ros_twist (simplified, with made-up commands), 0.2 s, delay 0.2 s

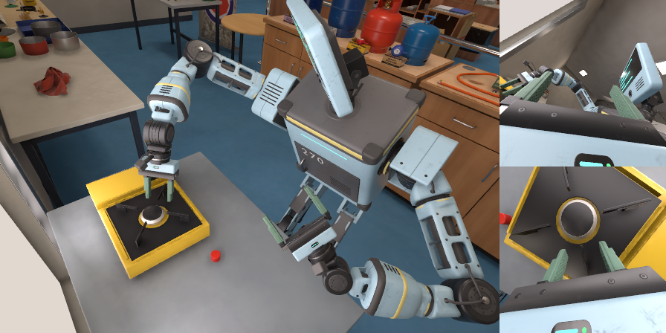R 586 -300 105, 27 20 -94, 61 -79 0, 60. L 449 82 282, 9 -79 60, -79 32 53, 110. Base. Camera 860 307 792, -57 -49 -66, -70 71 8

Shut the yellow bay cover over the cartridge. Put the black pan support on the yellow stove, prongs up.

right_twist: {linear: {x: -0.094, y: -0.107, z: 0.177}, angular: {x: 0.00, y: 0.00, z: 0.00}}
right_gripper: {position: 0.097}
left_twist: {linear: {x: 0.000, y: 0.000, z: 0.000}, angular: {x: 0.00, y: 0.00, z: 0.00}}
left_gripper: {position: 0.110}
cmd_vel: {linear: {x: 0.000, y: 0.000}, angular: {z: 0.00}}
